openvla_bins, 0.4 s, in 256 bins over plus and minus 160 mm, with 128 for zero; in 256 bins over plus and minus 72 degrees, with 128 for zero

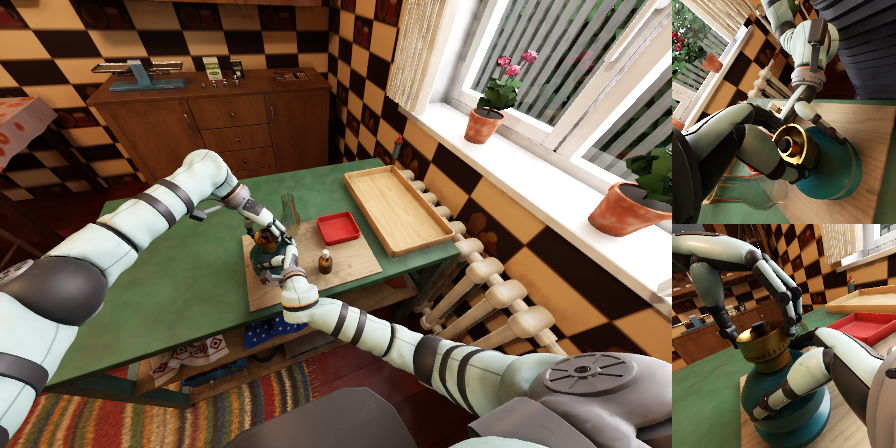R -180 74 618, -82 -8 56, 44 -71 54, 81, tips 13 -12 103, 18 89 104, 4 92 105. L -180 36 579, -4 67 74, -98 -17 10, 54, tips 13 -5 104, 18 -71 105, 3 -72 105. Base. Camera 1328, 5 -67 -74

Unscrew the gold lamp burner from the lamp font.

128 128 128 128 128 128 237 128 128 128 128 128 128 128 128 128 127 128 129 129 102 101 117 129 115 127 127 133 127 128 130 127 128 128 128
